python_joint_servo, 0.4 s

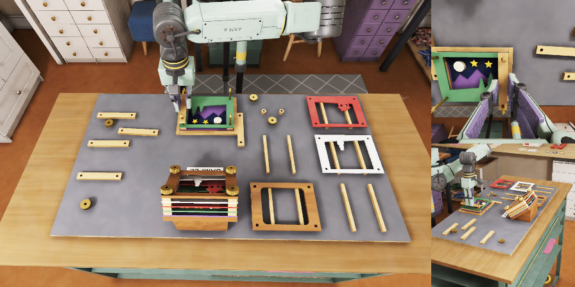R joints -44 112 64 132 57 93 -80, 489 -155 937, 0 -1 -100, -23 -97 1, 17. Torso joints 578. Base. Camera 997 -160 1508, -52 10 -85, 22 98 -2
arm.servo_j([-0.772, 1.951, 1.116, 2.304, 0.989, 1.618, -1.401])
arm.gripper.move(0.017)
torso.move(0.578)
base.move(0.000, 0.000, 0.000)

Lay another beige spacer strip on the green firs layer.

arm.servo_j([-0.772, 1.942, 1.139, 2.322, 1.010, 1.600, -1.406])
arm.gripper.move(0.012)
